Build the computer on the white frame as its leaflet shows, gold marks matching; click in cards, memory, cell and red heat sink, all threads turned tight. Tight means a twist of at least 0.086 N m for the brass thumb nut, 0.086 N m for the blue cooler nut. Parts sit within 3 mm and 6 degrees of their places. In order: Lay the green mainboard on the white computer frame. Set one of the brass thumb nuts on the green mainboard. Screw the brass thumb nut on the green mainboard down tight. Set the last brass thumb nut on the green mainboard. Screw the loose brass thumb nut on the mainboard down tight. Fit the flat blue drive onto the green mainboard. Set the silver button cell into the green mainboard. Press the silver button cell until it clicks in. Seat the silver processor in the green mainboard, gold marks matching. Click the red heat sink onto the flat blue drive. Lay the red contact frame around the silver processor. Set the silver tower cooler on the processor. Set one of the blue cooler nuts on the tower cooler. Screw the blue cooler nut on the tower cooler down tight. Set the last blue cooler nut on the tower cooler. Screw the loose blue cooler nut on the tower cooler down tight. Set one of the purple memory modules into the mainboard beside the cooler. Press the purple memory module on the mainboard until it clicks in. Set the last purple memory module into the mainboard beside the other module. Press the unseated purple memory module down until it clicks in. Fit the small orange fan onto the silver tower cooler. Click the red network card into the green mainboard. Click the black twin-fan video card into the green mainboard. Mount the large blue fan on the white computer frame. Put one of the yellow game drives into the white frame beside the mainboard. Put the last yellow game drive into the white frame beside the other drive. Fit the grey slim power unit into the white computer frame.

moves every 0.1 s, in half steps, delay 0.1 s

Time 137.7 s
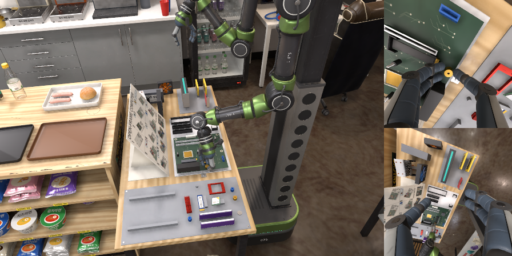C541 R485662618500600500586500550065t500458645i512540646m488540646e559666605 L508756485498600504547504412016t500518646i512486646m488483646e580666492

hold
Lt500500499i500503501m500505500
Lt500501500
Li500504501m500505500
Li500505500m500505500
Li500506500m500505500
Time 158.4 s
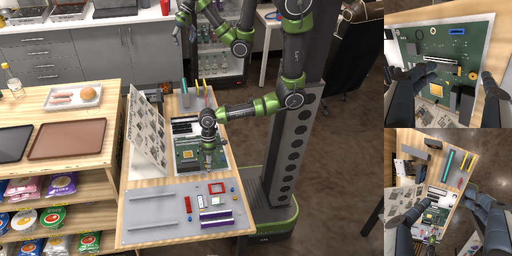C541 R485662618500600500586500550065t500458645i512540646m488540646e559666605 L510749497499593537502537407088t500575645i512470647m488471646e593665493

L483498508
L479498496
L475498494t500497501
L475498499t500494502
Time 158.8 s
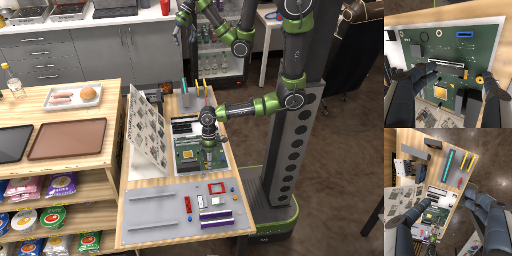C541 R485662618500600500586500550065t500458645i512540646m488540646e559666605 L510749499500593537503537407090t500578644i512470647m488471646e591665492

L478500505t500491504
L481498512t500487505
L486498515t500484507
L491498518502500501500t500479508
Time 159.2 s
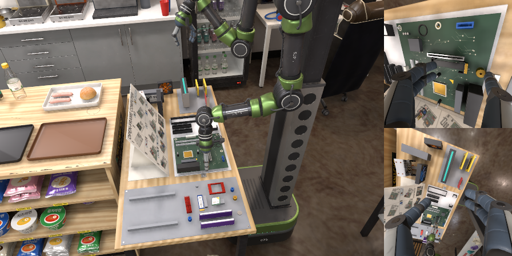C541 R485662617500600500586500550065t500458645i512540646m488540646e559666605 L506749499500593537503537407092t500579644i512470647m488471646e588665492

Lt500476508
Lt500475507
Lt500481504
hold
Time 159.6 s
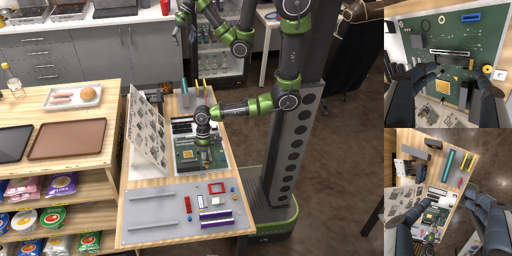C541 R485662618500600500586500550065t500458645i512540646m488540646e559666605 L504749501499593537502537407072t500559651i512470647m488471646e587666492

hold
hold
L502494501
L501488503502500501500
